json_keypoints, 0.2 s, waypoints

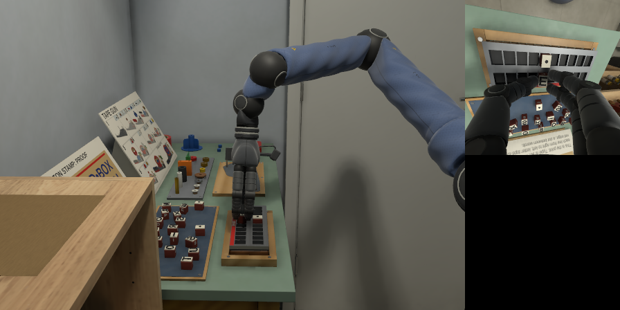R 514 -563 71, 15 20 -97, 34 91 24, 15, tips 0 -19 177, 15 19 178, -15 19 178. Base. Camera 875 383 523, -32 -90 -29, -94 34 -1
{"arm": {"points": [496.7, -587.2, 187.2, 508.0, -578.9, 66.7, 520.2, -546.8, 75.2], "thumb": [0.0, -18.8, 176.6], "index": [15.2, 19.4, 178.1], "middle": [-15.2, 18.8, 178.0]}, "base": [0.0, 0.0, 0.000]}

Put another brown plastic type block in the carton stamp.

{"arm": {"points": [496.8, -586.9, 187.2, 507.5, -579.9, 66.4, 520.5, -545.9, 75.4], "thumb": [0.0, -19.1, 176.3], "index": [15.2, 20.0, 177.8], "middle": [-15.2, 19.5, 177.7]}, "base": [-0.3, 0.6, 0.000]}
